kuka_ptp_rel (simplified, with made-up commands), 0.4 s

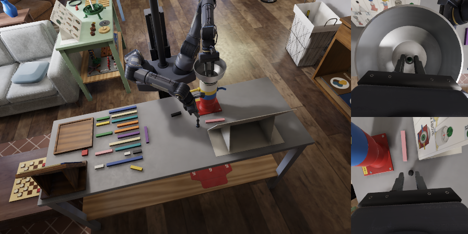R joints -9 68 44 56 -44 68 -37, 579 121 133, 3 36 -93, 100 -10 -1, 31. L joints -38 -2 -26 104 -25 62 12, 435 233 303, 37 -4 -93, -9 -100 0, 24. Torso joints 482. Base. Camera 1373 -90 1151, -62 6 -78, 20 98 -8

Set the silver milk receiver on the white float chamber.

R: PTP_REL {A1 0.26, A2 0.99, A3 -0.13, A4 0.00, A5 -0.14, A6 -1.26, A7 -1.03}
L: PTP_REL {A1 0.02, A2 0.01, A3 -0.02, A4 -0.02, A5 0.03, A6 -0.01, A7 -0.05}
L: GRIP(0.4)
